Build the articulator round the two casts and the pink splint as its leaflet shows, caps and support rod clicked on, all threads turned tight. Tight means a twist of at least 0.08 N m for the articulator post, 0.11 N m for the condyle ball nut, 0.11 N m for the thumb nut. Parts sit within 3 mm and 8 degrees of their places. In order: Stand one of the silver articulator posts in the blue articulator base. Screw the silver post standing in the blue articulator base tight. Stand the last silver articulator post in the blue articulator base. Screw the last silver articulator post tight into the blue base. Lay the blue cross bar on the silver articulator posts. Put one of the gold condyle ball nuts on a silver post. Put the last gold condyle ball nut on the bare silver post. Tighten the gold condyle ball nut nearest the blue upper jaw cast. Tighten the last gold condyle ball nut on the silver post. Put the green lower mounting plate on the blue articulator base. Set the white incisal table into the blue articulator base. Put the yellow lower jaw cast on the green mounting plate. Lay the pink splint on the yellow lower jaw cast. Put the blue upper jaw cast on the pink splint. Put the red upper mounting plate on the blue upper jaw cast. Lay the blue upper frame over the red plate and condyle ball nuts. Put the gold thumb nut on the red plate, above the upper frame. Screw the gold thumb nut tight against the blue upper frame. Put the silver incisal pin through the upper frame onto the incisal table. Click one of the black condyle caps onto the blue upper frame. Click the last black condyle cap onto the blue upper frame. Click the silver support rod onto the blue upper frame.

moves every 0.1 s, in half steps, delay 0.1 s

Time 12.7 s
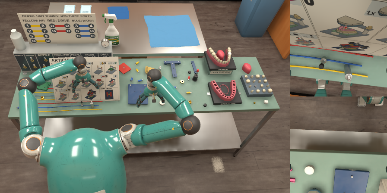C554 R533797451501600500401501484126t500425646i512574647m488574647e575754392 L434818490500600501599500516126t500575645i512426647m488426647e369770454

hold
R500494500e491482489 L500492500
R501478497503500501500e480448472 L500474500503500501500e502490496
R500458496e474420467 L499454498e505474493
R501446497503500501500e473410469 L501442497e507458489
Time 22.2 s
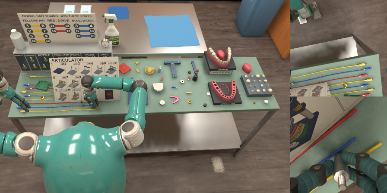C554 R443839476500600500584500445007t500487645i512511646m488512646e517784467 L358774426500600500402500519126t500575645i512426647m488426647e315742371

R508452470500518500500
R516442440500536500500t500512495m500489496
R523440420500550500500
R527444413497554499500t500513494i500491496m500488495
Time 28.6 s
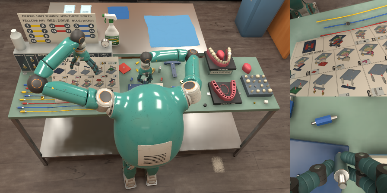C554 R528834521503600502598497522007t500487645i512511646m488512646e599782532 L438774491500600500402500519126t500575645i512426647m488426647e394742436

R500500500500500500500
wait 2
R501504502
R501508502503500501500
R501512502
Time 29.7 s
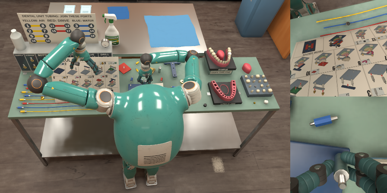C554 R528837522503600503598497522007t500487645i512511646m488512646e600783532 L438774491500600500402500519126t500575645i512426647m488426647e394742436

R500502500498550501500
R501502502498574501500
R501502502499592503500i500493497
R500500500499602503500
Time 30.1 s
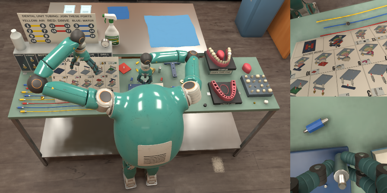C554 R528837522503600501598498481007t500487645i512511646m488512646e601785532 L438774491500600500402500519126t500575645i512426647m488426647e394742436

R500500500499604503500
R500500500499604503500
R500500500501602502500t500510496m500490496
R500500500501602502500t500511496i500493497
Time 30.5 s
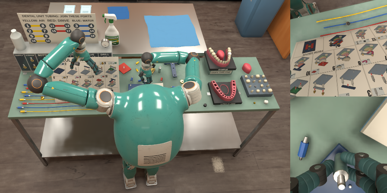C554 R529837522500600500549500413007t500487645i512510646m488512646e602788531 L438774491500600500402500519126t500575645i512426647m488426647e394742436

R500500500500602500500
R500500500500602500500
R500500500500602500500e502504499
R501500497500604500500e504482502
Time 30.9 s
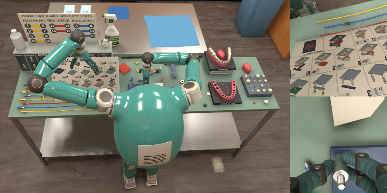C554 R529837522500600500476500403007t500487645i512510646m488512646e602790530 L438774491500600500402500519126t500575645i512426647m488426647e394742436

R501500497500602500500t500509496i500494498m500492497e504480502
R499500498500602500500
R499500498500596500500i500495498
R499500498500562500500
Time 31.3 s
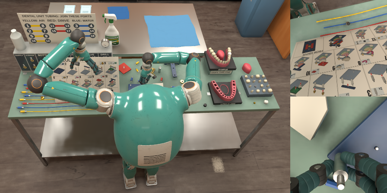C554 R529837522500600500417500445007t500487645i512510646m488511646e603789530 L438774491500600500402500519126t500575645i512426647m488426647e394742436

hold
R500500500500504500500
hold
hold
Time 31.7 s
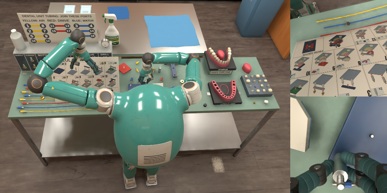C554 R530837522500600500411500454007t500487645i512510646m488511646e603789530 L438774491500600500402500519126t500575645i512426647m488426647e394742436

R500500500500498500500t500508497i500496498m500494498
R500500500500496500500t500503499i500499499m500498499
R500500500500492500500t500499500i500501500m500501500
R498500501500480500500t500498500i500502500m500502500
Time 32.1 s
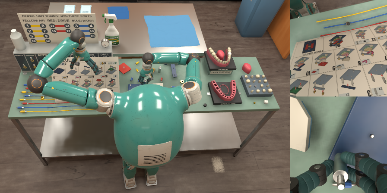C554 R530837522500600500412500452008t500486645i512511646m488512646e603789530 L438774491500600500402500519126t500575645i512426647m488426647e394742436

R498500501500446500500t500497500i500503500m500503500
R498500501500410500500t500497500i500504500m500503500
R498500501500394500500t500497500
R498500501500392500500t500499500i500503500m500502500
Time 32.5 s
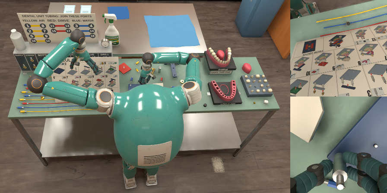C554 R529837522500600500453500412016t500482645i512515646m488515646e602787531 L438774491500600500402500519126t500575645i512426647m488426647e394742436

R498500501500390500500t500499500
R498500501500390500500m500501500
R498500501500390500500i500501500m500501500
R497500499500390500500
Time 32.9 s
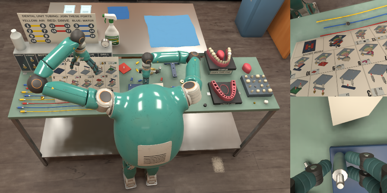C554 R529837522500600500532500405018t500482646i512517646m488517646e602785531 L438774491500600500402500519126t500575645i512426647m488426647e394742436

R497500499501388502500
R499500498501388502500
R499500498500390500500
R498500497500390500500
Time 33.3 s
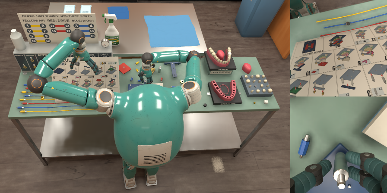C554 R528837522500600500586500450018t500482646i512517646m488517646e602783532 L438774491500600500402500519126t500575645i512426647m488426647e394742436

R499500498500390500500
R501500497500390500500
R501500497500388500500
R501500497500390500500
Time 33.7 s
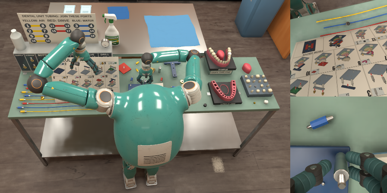C554 R528837521500600500592500538018t500482646i512517646m488517646e602782532 L438774491500600500402500519126t500575645i512426647m488426647e394742436

R502500499500390500500
R502500499500390500500
R502500499498390501500
R502500499498390501500
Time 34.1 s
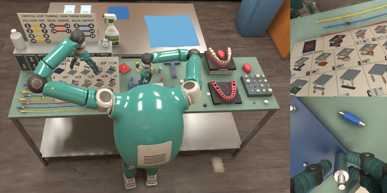C554 R529837521500600500545500589018t500482646i512517646m488517646e602780532 L438774491500600500402500519126t500575645i512426647m488426647e394742436

R503500501500390500500
R503498501501390502500e503486501
R503498501501390502500
R503500501500390500500
